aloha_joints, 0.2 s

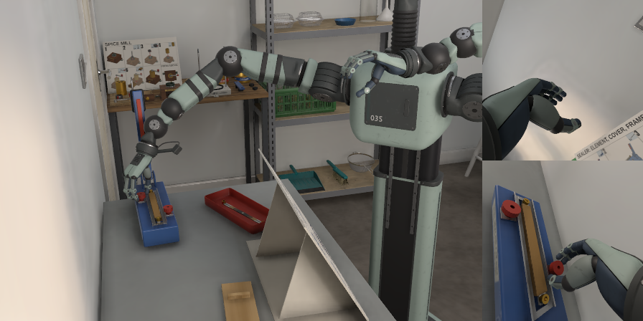R joints 129 60 -2 66 1 -22 -55, 511 -600 81, 0 0 -100, 99 -11 0, 32, tips 13 17 104, 20 61 105, 5 61 105, -8 34 55. L joints 154 45 63 137 23 30 -32, 434 3 452, 59 -50 -64, -49 40 -77, 49, tips 12 -8 104, 17 -70 105, 4 -70 105, -11 -71 102. Torso joints 739. Base. Camera 1567 433 755, -78 -50 -37, -53 85 -4
[2.693, 0.788, 1.104, 2.394, 0.400, 0.522, -0.565, 0.61, 0.012, -0.008, 0.104, 0.017, -0.070, 0.105, 0.004, -0.070, 0.105, -0.011, -0.071, 0.102, 2.244, 1.047, -0.042, 1.150, 0.017, -0.382, -0.968, 0.39, 0.013, 0.017, 0.104, 0.020, 0.061, 0.105, 0.005, 0.061, 0.105, -0.008, 0.034, 0.055, 0.739, 0.000, 0.000, 0.000]

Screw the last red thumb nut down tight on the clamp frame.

[2.694, 0.786, 1.104, 2.394, 0.401, 0.522, -0.566, 0.61, 0.013, -0.008, 0.104, 0.017, -0.070, 0.105, 0.004, -0.070, 0.105, -0.011, -0.071, 0.102, 2.242, 1.047, -0.041, 1.149, 0.017, -0.382, -0.966, 0.33, 0.013, 0.020, 0.104, 0.020, 0.057, 0.105, 0.005, 0.058, 0.105, -0.009, 0.034, 0.055, 0.739, 0.000, 0.000, 0.000]
